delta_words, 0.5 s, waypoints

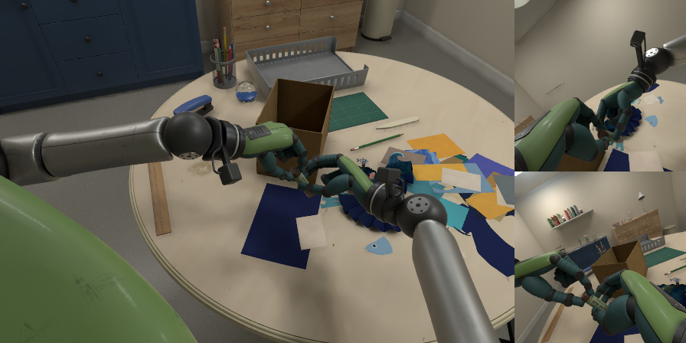R 82 519 494, -89 44 16, 10 -15 98, 12, tips 16 36 122, 24 63 124, 5 63 124, -10 42 56, -22 41 51. L 62 490 494, 43 90 9, -80 43 -42, 3, tips 16 -35 124, 16 -61 125, 6 -45 63, -10 -43 56, -22 -41 51. Camera 677, -1 70 71, 100 1 0

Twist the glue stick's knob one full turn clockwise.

R right 1 up 1 away 2 tipnear 5 ccw 10 tipright 1 close 12t505535480i497481493m501481490r500500500l500500500 L left 5 down 4 away 3 tipaway 14 cw 40 tipleft 6 close 3t502475490i504525489m500500500r500500500l501501501
